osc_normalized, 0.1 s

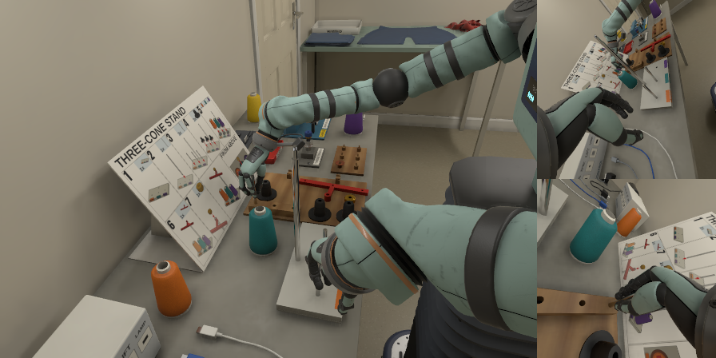R 606 -49 64, 1 -1 -100, 56 83 0, 1, tips 13 32 105, 21 44 106, 5 46 106. L 358 321 202, -1 0 -100, -66 75 0, 32, tips 13 -17 105, 20 -62 106, 5 -62 105. Base. Camera 325 627 587, 28 -78 -55, -95 -29 -7

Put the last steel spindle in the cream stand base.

[0.002, -0.001, 0.006, 0.000, 0.000, 0.000, 1.00, 0.001, 0.011, -0.005, -0.003, 0.008, -0.002, 0.000, 0.000, 0.000, 0.000, 0.000, 0.000, 0.000, 0.000, 0.000, 0.20, 0.000, 0.000, 0.000, 0.000, 0.000, 0.000, 0.000, 0.000, 0.000, 0.000, 0.000, 0.000]
